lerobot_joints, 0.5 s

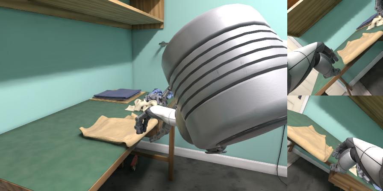R joints 63 59 -82 139 8 -87 98, 581 -135 891, 38 2 -93, 93 5 38, 27, tips 15 29 134, 25 72 135, 6 72 135, -12 73 131. L joints 77 72 -112 141 -17 -72 113, 561 180 888, 52 -4 -85, -83 21 -52, 26, tips 15 -29 134, 24 -72 135, 6 -72 135, -11 -73 131. Torso joints 609. Base. Camera 333 721 1171, 40 -88 -25, -91 -41 -1
{"right_j1.pos": 63.1, "right_j2.pos": 58.5, "right_j3.pos": -81.8, "right_j4.pos": 139.3, "right_j5.pos": 8.5, "right_j6.pos": -87.4, "right_j7.pos": 98.1, "right_grip.pos": 26, "right_thumb_x.pos": 15.0, "right_thumb_y.pos": 29.0, "right_thumb_z.pos": 133.9, "right_index_x.pos": 24.8, "right_index_y.pos": 71.7, "right_index_z.pos": 135.1, "right_middle_x.pos": 6.3, "right_middle_y.pos": 71.8, "right_middle_z.pos": 134.9, "right_ring_x.pos": -11.5, "right_ring_y.pos": 72.8, "right_ring_z.pos": 131.3, "left_j1.pos": 77.1, "left_j2.pos": 72.1, "left_j3.pos": -112.1, "left_j4.pos": 140.7, "left_j5.pos": -16.5, "left_j6.pos": -72.4, "left_j7.pos": 112.8, "left_grip.pos": 26, "left_thumb_x.pos": 15.0, "left_thumb_y.pos": -29.1, "left_thumb_z.pos": 134.2, "left_index_x.pos": 24.4, "left_index_y.pos": -71.6, "left_index_z.pos": 135.5, "left_middle_x.pos": 6.4, "left_middle_y.pos": -71.9, "left_middle_z.pos": 135.1, "left_ring_x.pos": -11.1, "left_ring_y.pos": -72.5, "left_ring_z.pos": 131.2, "t1.pos": 609.3, "forward.pos": 0.0, "left.pos": 0.0, "turn_left.pos": 0.0}

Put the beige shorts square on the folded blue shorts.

{"right_j1.pos": 63.0, "right_j2.pos": 58.5, "right_j3.pos": -81.9, "right_j4.pos": 139.2, "right_j5.pos": 8.3, "right_j6.pos": -87.3, "right_j7.pos": 98.1, "right_grip.pos": 26, "right_thumb_x.pos": 14.7, "right_thumb_y.pos": 28.8, "right_thumb_z.pos": 133.9, "right_index_x.pos": 24.8, "right_index_y.pos": 72.5, "right_index_z.pos": 134.9, "right_middle_x.pos": 6.3, "right_middle_y.pos": 72.7, "right_middle_z.pos": 134.7, "right_ring_x.pos": -11.5, "right_ring_y.pos": 72.4, "right_ring_z.pos": 131.3, "left_j1.pos": 77.1, "left_j2.pos": 71.5, "left_j3.pos": -113.0, "left_j4.pos": 141.3, "left_j5.pos": -14.3, "left_j6.pos": -75.8, "left_j7.pos": 118.3, "left_grip.pos": 26, "left_thumb_x.pos": 15.1, "left_thumb_y.pos": -28.9, "left_thumb_z.pos": 134.2, "left_index_x.pos": 24.4, "left_index_y.pos": -71.7, "left_index_z.pos": 135.5, "left_middle_x.pos": 6.4, "left_middle_y.pos": -71.9, "left_middle_z.pos": 135.1, "left_ring_x.pos": -11.1, "left_ring_y.pos": -72.5, "left_ring_z.pos": 131.1, "t1.pos": 610.5, "forward.pos": 0.2, "left.pos": -0.1, "turn_left.pos": 0.0}
